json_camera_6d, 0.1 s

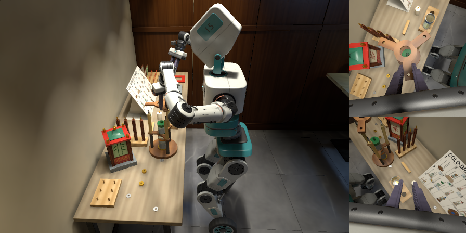R -32 -286 1659, -35 91 22, -66 -41 63, 28. L -60 -53 1347, -9 68 73, 90 -27 35, 25. Base. Camera 1060, -3 -83 -56
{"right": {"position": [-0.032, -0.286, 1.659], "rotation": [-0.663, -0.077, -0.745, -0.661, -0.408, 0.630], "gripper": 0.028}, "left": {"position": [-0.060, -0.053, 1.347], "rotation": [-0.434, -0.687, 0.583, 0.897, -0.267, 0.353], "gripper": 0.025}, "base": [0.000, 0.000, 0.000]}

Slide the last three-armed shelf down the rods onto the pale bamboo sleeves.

{"right": {"position": [-0.032, -0.285, 1.659], "rotation": [-0.663, -0.077, -0.745, -0.661, -0.408, 0.630], "gripper": 0.028}, "left": {"position": [-0.059, -0.041, 1.355], "rotation": [-0.441, -0.686, 0.578, 0.893, -0.272, 0.359], "gripper": 0.009}, "base": [0.000, 0.000, 0.000]}
